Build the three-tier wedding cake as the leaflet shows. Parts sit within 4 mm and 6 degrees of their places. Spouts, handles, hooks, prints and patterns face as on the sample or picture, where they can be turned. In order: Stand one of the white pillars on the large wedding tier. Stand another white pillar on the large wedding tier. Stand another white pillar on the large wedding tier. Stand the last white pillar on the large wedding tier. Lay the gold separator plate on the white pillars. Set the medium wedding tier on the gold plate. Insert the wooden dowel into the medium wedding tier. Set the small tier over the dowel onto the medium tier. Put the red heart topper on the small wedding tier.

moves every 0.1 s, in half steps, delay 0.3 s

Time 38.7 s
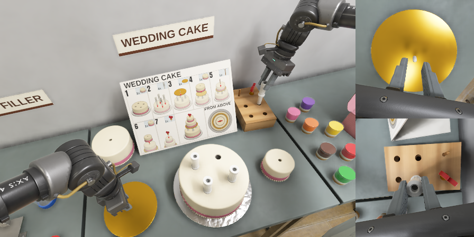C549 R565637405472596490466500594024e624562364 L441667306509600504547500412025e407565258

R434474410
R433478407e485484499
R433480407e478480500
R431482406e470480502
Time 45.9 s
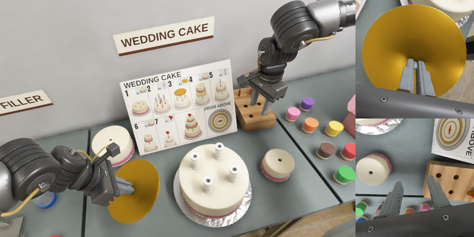C549 R552632370500600500451500587042e611547361 L451636309549585519545493411007e399561238

L506476501
L502490501502502496500
hold
hold
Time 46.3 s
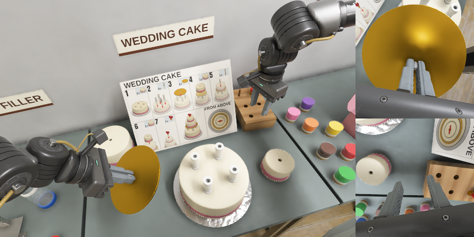C549 R552632370500600500451501587042e611547361 L454627310557579521544492411007e397561233

hold
L519502503497500505500
L538502508496502512500
L568500517494506517500
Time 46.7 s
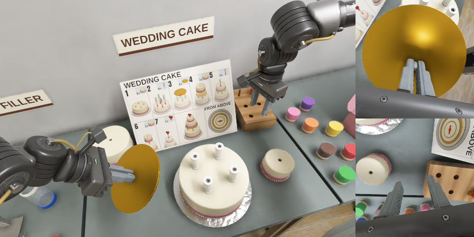C549 R552632371500600500451500587042e611547361 L454626310558579521544492410007e397561233

L587500522493510523500
L603502526491512527500e572444609
L605502527492510529500
L607500528492510529500
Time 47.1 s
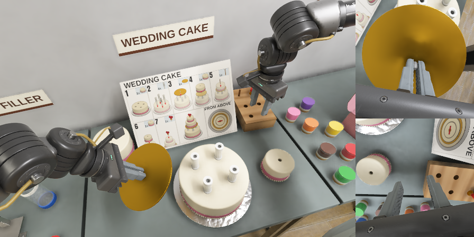C549 R552632370500600500451500587042e611547361 L468627313547587515540493409007e404556245

L605500527493512530500
L607500528493512530500
L605500527496512529500e647456587
L599506526497512528500e645466572
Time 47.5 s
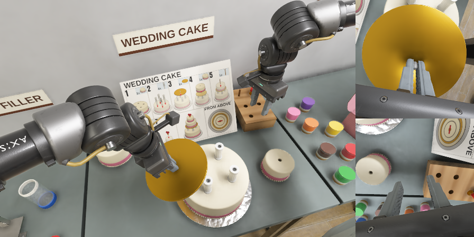C549 R552632370500600500451500587042e611547361 L490628319528596507534496406007e424545268

L586512522497510523500e633480560
L552522513497506514500
L520532506
L500534500
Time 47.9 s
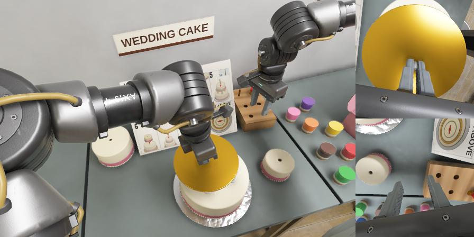C549 R552632371500600500451500587042e611547361 L508629323512599503528499404007e453538283

L496526498
L499516497
hold
hold
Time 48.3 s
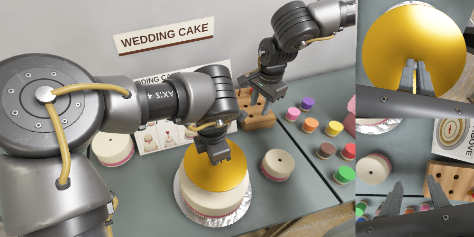C549 R552632371500600500451501587042e611547361 L510635324510599502527500404007e457541287

hold
hold
L501506498500502500519
L501502498
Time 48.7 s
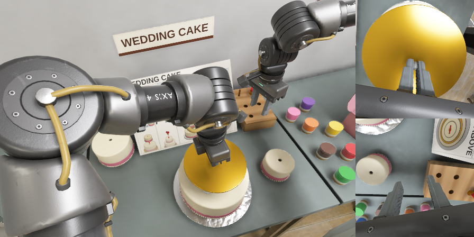C549 R552632370500600500451500587042e611547361 L510635324510599502528500404007e457541287

hold
L499500502
hold
hold
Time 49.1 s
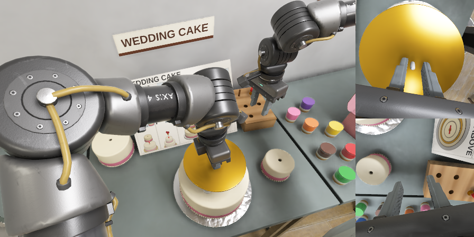C549 R552632370500600500451500587042e611547361 L510635324510600502527500404025e457541287

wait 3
L500482500
L496464500500498500506
L470452501502486496500
L441452501504474493506
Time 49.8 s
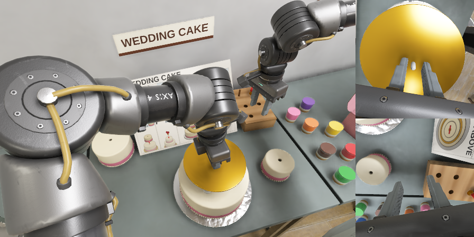C549 R552632371500600500451500587042e611547361 L510634324510600502527500404026e457541286

L411464503505470491500
L393478503503468490505e411500445
L385490504503468490500e412508444
L389494506505468491505e417512444
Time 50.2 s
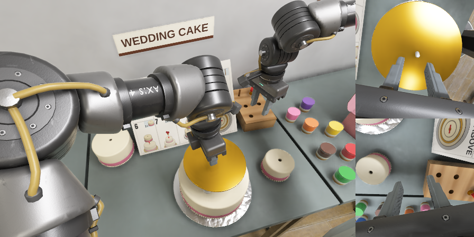C549 R552632371500600500451500587042e611547361 L503626325512599505538500407037e447537279

L391496507506470492500e423516445
L389498510506470492505e431518446
L387500518507470495500
L390498526507468495506
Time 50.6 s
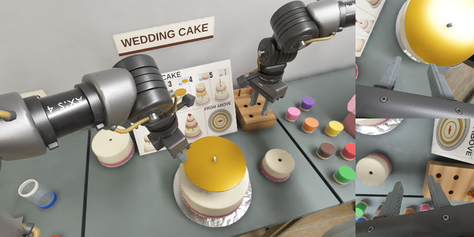C549 R552632371500600500451500587042e611547361 L477623326518598512559499420047e429539268

L394498540508468493500
L397498551508466493506
L404498561509466496500
L410498571509466496505e498518513
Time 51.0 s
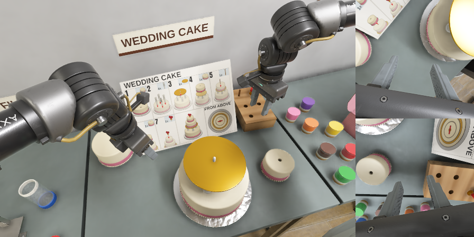C549 R552632370500600500451500587042e611547361 L455623332519596521575499434058e418544260

L418498581511468497500
L425498589511468497505
L433498596511468497500
L437500600510468498506
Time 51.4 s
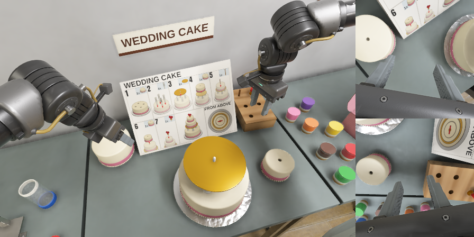C549 R552632370500600500451500587042e611547361 L438623343517594530587499451069e417549262

L441508602512468499500
L446518600512466499506
L450534593512464499500
L454548584513464500507
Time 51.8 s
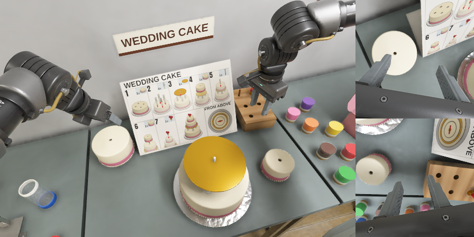C549 R552632370500600500451500587042e611547361 L424623363512591539596499472080e424556274

L462568570513462500500
L468580558514462503505e528574537
L477592540513464502500e511570522
L486592527513470502500
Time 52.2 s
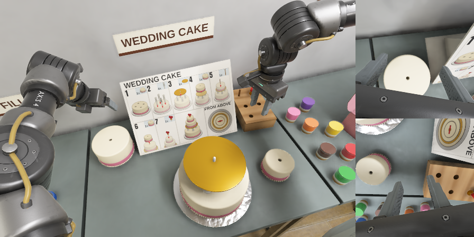C549 R552632371500600500451500587042e611547361 L414631380502588548600499496093e434570288

L494578515510476503500
L498556508506484501500
L500528504504492502500
hold
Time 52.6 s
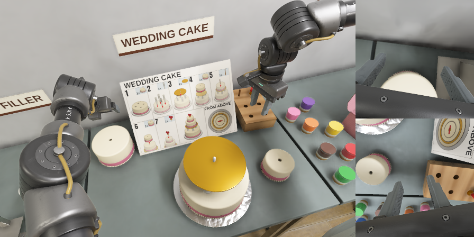C549 R552632371500600500451500587042e611547361 L409650388488583554598500521098e436583291

hold
hold
R481498493498500504500 L502518496
R459496483497500505505 L502540496
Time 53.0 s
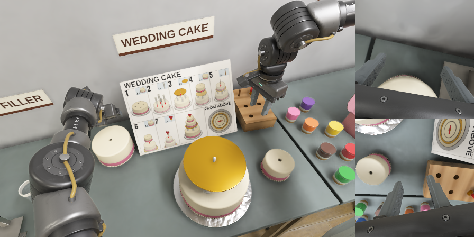C549 R552632371500600500451500587042e611547361 L409654388486583555597500525098e436586291

R429494472495500509500 L502566496
R406492463494500512508 L499574497
R392492456493500514500e438498502 L502558487
R387490453490500515504e432500501 L507530477
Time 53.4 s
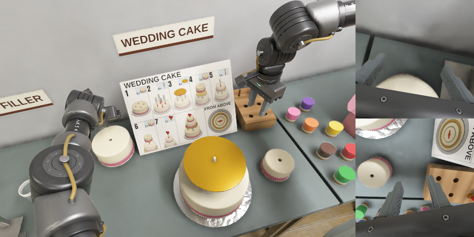C549 R547632368498600498451500587047e606547362 L409659388486583555597500525098e435590291

R387488453492500516500e430504500 L509506460e439476457
R385488452491500518505e432508501 L516504443e431470446
R384490454492500516500e431510498 L518504430e426472437
R386490455490500515504e430512496 L520504427e432478436
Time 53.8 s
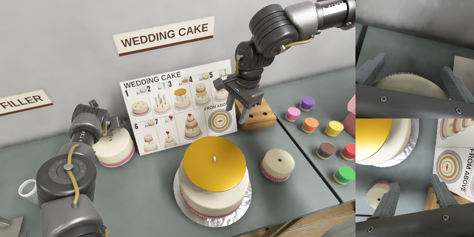C549 R525630360488599493451500587055e593547363 L410668385485582555597501525098e429592287

R386490455492500516500e429514493 L520504422e440482438
R386490455491500518504e430516491 L521504421e447484441
R390490457492500516500e431516489 L521504421e453488442
R397490460492500516500e435516487 L520504422e459490445
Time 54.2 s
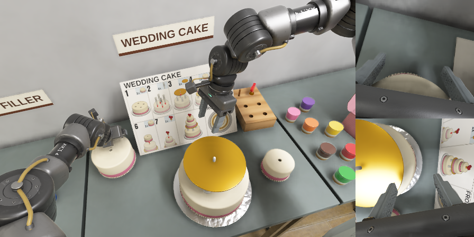C549 R502628351477596487451501587064e578549362 L413668372485582555597501525098e416587275

R417492469494500512500 L520504422e464488448
R444496478495500509500 L519502424
R472496488 L521502423
L521502428
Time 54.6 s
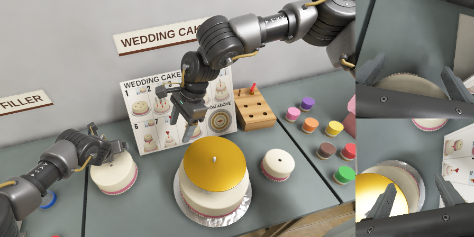C549 R480626343467593481451500587068e564552359 L417668356486582555597500525098e407584263

R500498500 L517502437
L514500451
L506498476
L499496497
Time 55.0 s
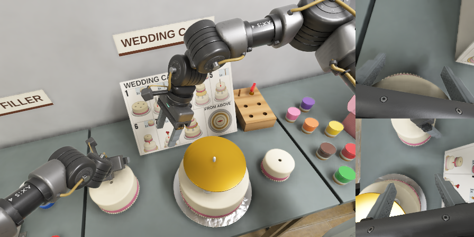C549 R475625340465591480451500587068e562553359 L421668340486582555597500525098e401584254

L498496508
L501496507
hold
R500500500
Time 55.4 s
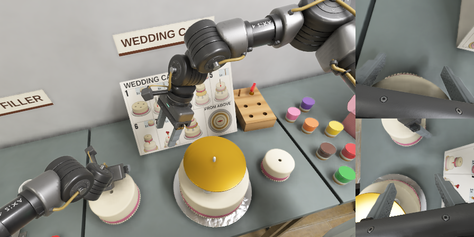C549 R474625340465591480451500587068e562553359 L422668336486583555597500525098e400583252

hold
R493508496 L500488500
R483520489 L500470500e501476498
R466538478 L500452500498504499500e501462494
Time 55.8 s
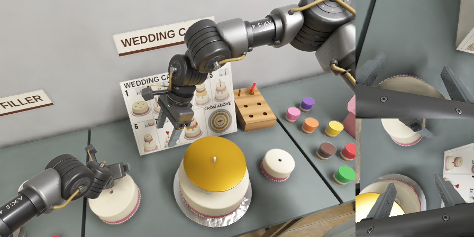C549 R474625341465591480451500587068e562553359 L422668337486583555597500525098e400583252

R448556466 L502444496495514497500e501454489
R433572459 L499444493490522497497e498456481
R428578456 L497456487486530497500
R426580455 L496466482483536498500
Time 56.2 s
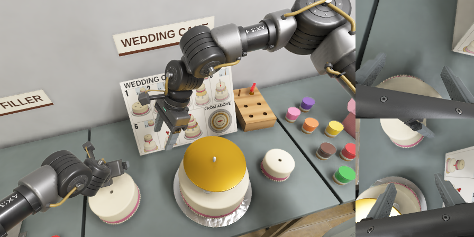C549 R468633337465591480451500587068e554557357 L423659337488583554598500521098e400577251

R430576457 L496474478482538500496
R439566462 L495478470482538500494
R455550470 L492484467483536502500
R473530482 L490488463483536502497
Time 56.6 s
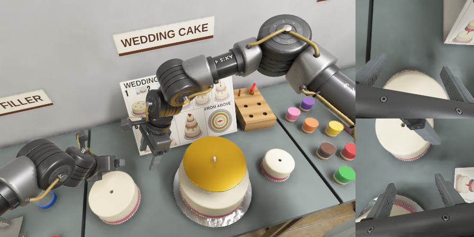C549 R453648328465591479451501587068e538569350 L422652333501589546600500497092e400570247

L489492461482536504500
R497502501 L486494457482538504497
L485496454484538505500e505474494
L481500450485536508497
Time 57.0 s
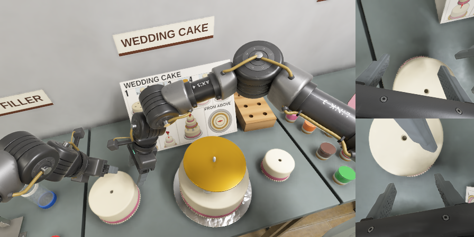C549 R447656324465591480451501587068e531575346 L420650327509593535597500475086e400566245

L480500451485536508500
L480504451484538510497
L480506456486538511500
L481508459487536511497
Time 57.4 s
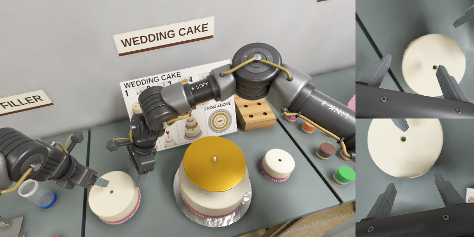C549 R446656324465591480451500587068e531575346 L416649316512597520585500448080e401562243

L482510461487536511500e500504504
L485514463486536513497
L487520469489536512500
L490520479492532512500
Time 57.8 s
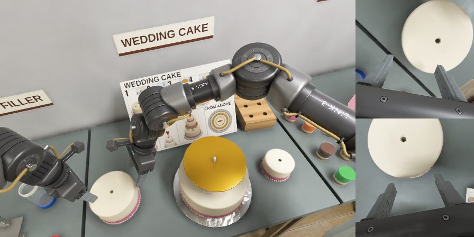C549 R447656324465591480451500587068e531575346 L412650309509599510571500430074e401560244

L495520488493524510500
L498514495496514507500
hold
hold
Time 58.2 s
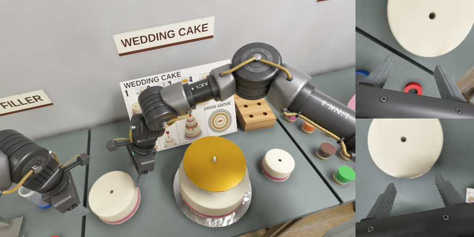C549 R446656324465591480451500587068e531575346 L410654303502600501552500415071e402561246

hold
R503514499 L500516500
R504530497 L500536500e489538503
R503550499 L501562498
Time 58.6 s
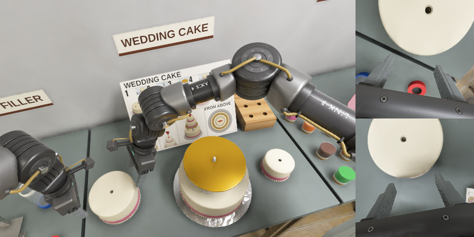C549 R446656324465591480451500587068e531575346 L409656303500600500549500413071e402561247

R498560499e494532499 L500574500
R493556496 L504572502
R490542493 L509558505
R488520492 L514532507
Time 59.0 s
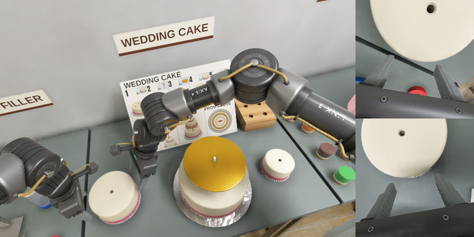C549 R447664323465591480451501587068e531580346 L410666303500600500549500413071e401569248

R488506492 L518512509
R491500495
L507498504
hold
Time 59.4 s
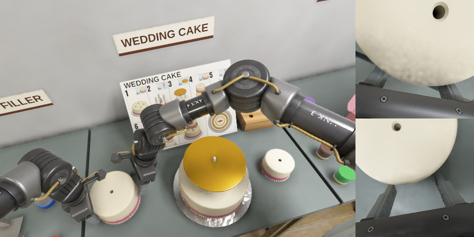C549 R445670322465591480451501587068e528584344 L412674304500600500549500413071e401575251

hold
R496480495 L505478503
R497456496 L507456504
R502426496 L512424504
R511406497 L521406504e510438489
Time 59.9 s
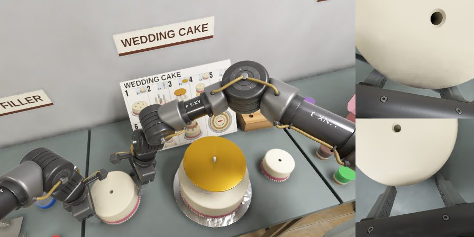C549 R445670322466592480450501587068e527583343 L412674304500600500549500413071e401574251

R522396500 L532396508
R533396501 L543396509
R545402505e553434527 L555402510
R555408506e561434529 L565408513
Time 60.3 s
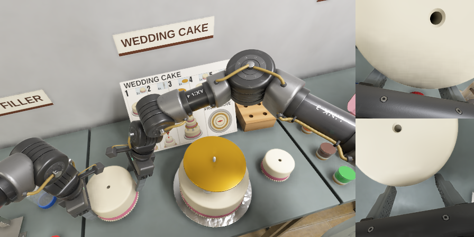C549 R447653322466592480450500587068e531572345 L414657304499600500549500413071e403564249

R564418506e569442531 L576418514e537434515
R573426506e577450533 L585424514e545430518
R581434508e581458535 L592432514e545440521
R586440508e588462534 L597438516e543452526
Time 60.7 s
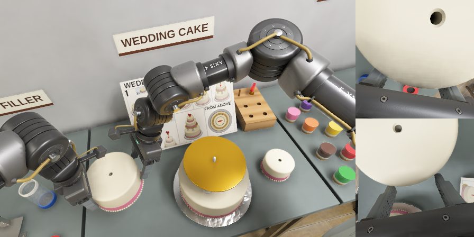C549 R458635324466592480450500587068e543559351 L425640306499600500549500413071e408552250

R589448510e592468531 L602446516e544460532
R592454509e594474528 L602454516e548466534
R594458510e597480525 L604458515e551468537
R596462511e601482523 L606460516e554470539
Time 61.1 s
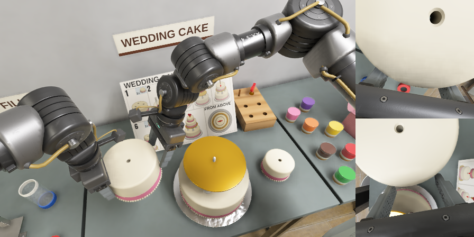C549 R474625326465592480450500587068e560551357 L441629308499600500549500413071e417542255

R597464512 L608464517e558472541
R598468510 L608468517
R598472510 L610472518
R597480512 L611478516
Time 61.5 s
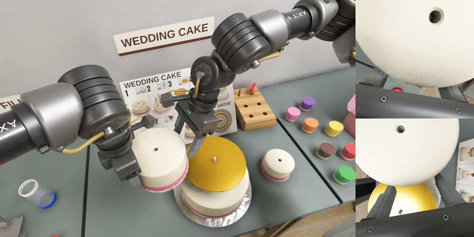C549 R496617329466592480450500587068e580547361 L463621311499600500549500413071e427536263

R597492512 L610490518
R591506511 L604504517
R566522507e572522504 L577520512
R533530501e540520505 L546530508
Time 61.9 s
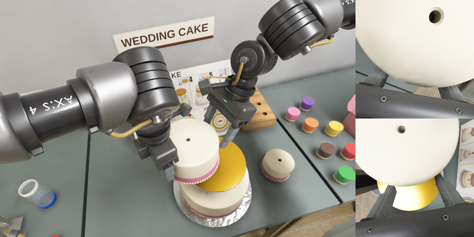C549 R516613332466592481450500587068e601547363 L483617314499600500549500413071e440533272

R508522497 L519522503
R494508495 L506508501
hold
hold
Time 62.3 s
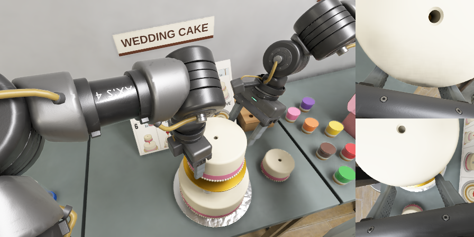C549 R527618333465592480451500587068e611551363 L494622315499600499549500413071e446536278

hold
hold
hold
hold
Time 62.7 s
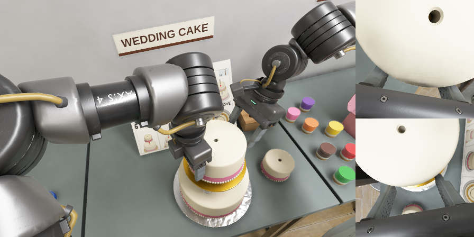C549 R527618333466592481450500587068e611551363 L494623315499600500549500413071e446536278

hold
R495506497 L508504502
R495516497 L507514504e500504504
R493522496 L505522503
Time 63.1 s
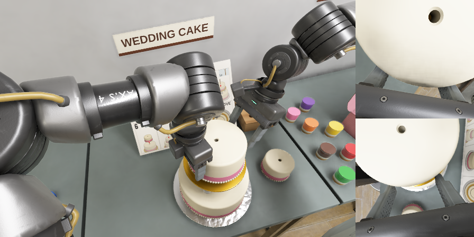C549 R526619333466592481450500587068e611551363 L493623315499600499549500413071e446536278

R493524496 L505524503
R494524495 L506524501
R496524495 L507522499
R496514495 L507512499
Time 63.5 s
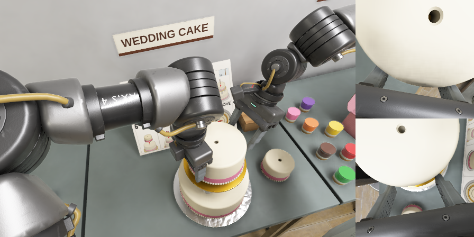C549 R526622334466592481451500587068e610554365 L493626315499600500549500413071e446538280

R496506495
hold
hold
R496502500 L503498504
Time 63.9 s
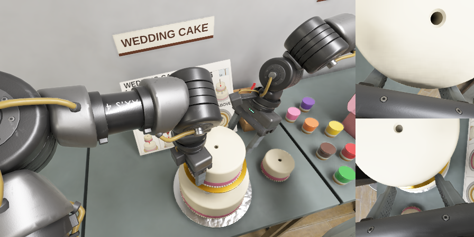C549 R526626333466592480450500587068e610556366 L494630315500600500548500412071e446540281

R497500501 L500498504
R507496508499502502500 L492496498
R518486514 L484490492
R519458512 L482468491
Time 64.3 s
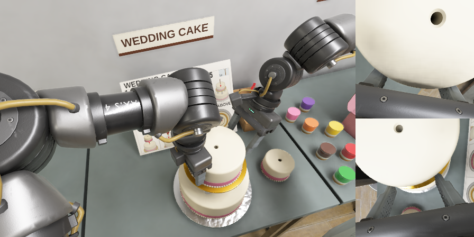C549 R526626333465592480450500587068e610556366 L494630315500600500548500412071e446540281

R510432503 L489444495
R503430499 L496428495
R499448497e508468484 L499428497e512454468
R498472499 L500442500
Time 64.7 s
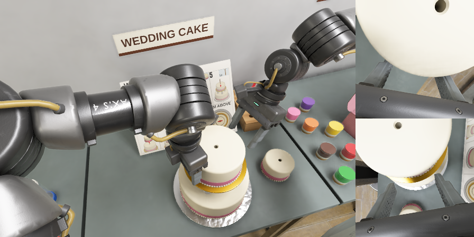C549 R529616335464591480451500587068e615553364 L491622314500600500549500413071e443537277

L502462501
L500480500
hold
hold
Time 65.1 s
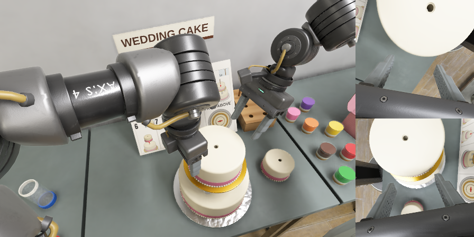C549 R529611335465591480451500587068e616549361 L491612314500600500549500413071e445530272

hold
R509506514500504500500 L487500491
R519516532500508500495 L473500479
R530528556500514500500 L450500461
R536534575500520500491 L434500448
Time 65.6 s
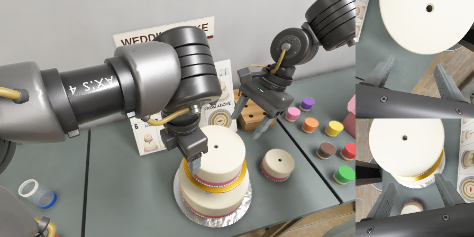C549 R530612336465591480452500588068e617550361 L490611313500600500549500413071e445529271

R540540588500524500500 L421500439e434496432
R542544593501524498495 L418500437e444482417
R539544599503526499500 L422498437e449484415
R536544601503526499495 L426498442e450496423
